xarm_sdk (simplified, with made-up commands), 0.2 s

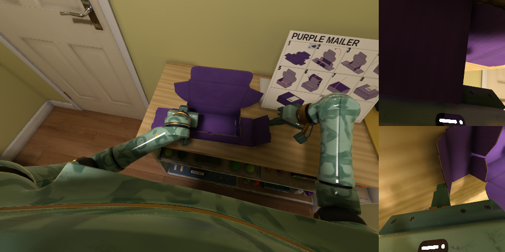R 481 -245 53, 24 37 -90, -5 93 37, 0. L 478 101 27, 74 3 -67, -5 100 0, 3. Base. Camera 122 14 571, 47 10 -88, 21 -98 0
right.set_servo_cartesian([481.1, -244.8, 53.2, 157.5, 13.7, 177.5])
right.set_gripper_position(0)
left.set_servo_cartesian([478.4, 101.0, 27.2, -179.7, 47.9, -177.2])
left.set_gripper_position(19)
base.move(0.0, 0.0, 0.0)

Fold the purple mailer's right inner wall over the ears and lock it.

right.set_servo_cartesian([480.7, -223.6, 46.3, 151.3, 13.1, 176.0])
right.set_gripper_position(3)
left.set_servo_cartesian([479.8, 98.7, 21.2, -179.1, 50.2, -176.8])
left.set_gripper_position(0)
base.move(-0.1, -0.2, 0.0)
